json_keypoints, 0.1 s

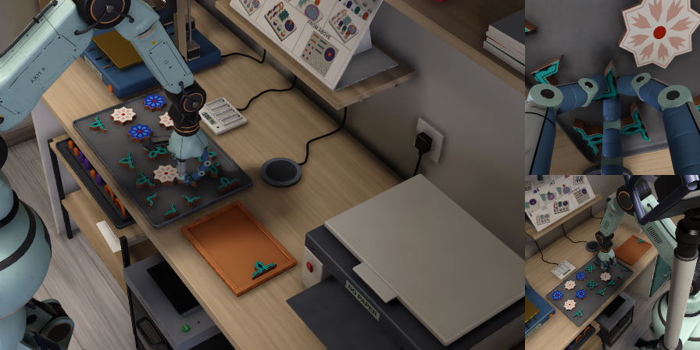R 449 -13 34, -1 0 -100, 77 64 0, 11, tips 0 -14 147, 11 6 147, -12 6 146. Base. Camera -239 -1265 1372, 43 59 -68, 82 -57 3
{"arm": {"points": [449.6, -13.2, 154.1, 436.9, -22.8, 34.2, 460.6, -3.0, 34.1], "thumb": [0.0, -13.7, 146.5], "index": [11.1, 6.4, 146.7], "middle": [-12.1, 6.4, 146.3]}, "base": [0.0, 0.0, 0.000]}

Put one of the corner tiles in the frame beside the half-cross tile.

{"arm": {"points": [449.6, -13.2, 167.1, 441.1, -19.3, 47.1, 456.4, -6.5, 47.1], "thumb": [0.0, -9.8, 144.4], "index": [5.9, 3.0, 143.8], "middle": [-7.4, 4.0, 143.5]}, "base": [-0.1, 0.1, 0.000]}
